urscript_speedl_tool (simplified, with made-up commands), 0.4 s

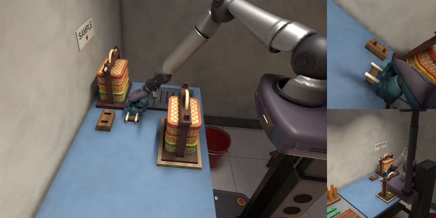R -86 684 801, 0 100 0, -100 0 6, 5, tips 18 33 106, 18 61 108, 6 44 74, -10 40 66, -22 39 60. Base. Camera 717, 4 63 77, 100 -6 0

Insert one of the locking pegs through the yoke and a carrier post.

speedl(in_tool([0.002, 0.000, 0.033, 0.00, 0.00, 0.02]), a=5)
rq_move(242)
set_thumb([0.000, 0.000, 0.000])
set_index([0.000, 0.000, 0.000])
set_middle([0.000, 0.000, 0.000])
set_ring([0.000, 0.000, 0.000])
set_little([0.000, 0.000, 0.000])
set_base([0.000, 0.000, 0.000])
